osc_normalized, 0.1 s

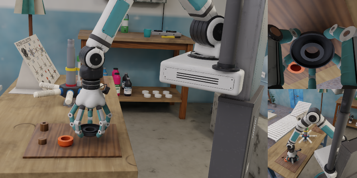R 326 404 45, 0 0 -100, -59 81 0, 82, tips 0 -49 146, 45 -15 146, 29 39 146, -29 39 146, -46 -15 146. Base. Camera -267 1235 482, 44 -85 -27, -88 -47 6

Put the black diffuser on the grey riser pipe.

[0.074, -0.067, 0.109, 0.001, -0.001, -0.037, 0.16, 0.000, -0.007, 0.006, 0.013, -0.003, 0.006, 0.006, 0.010, 0.006, -0.007, 0.013, 0.006, -0.013, -0.004, 0.006, 0.000, 0.000, 0.000]
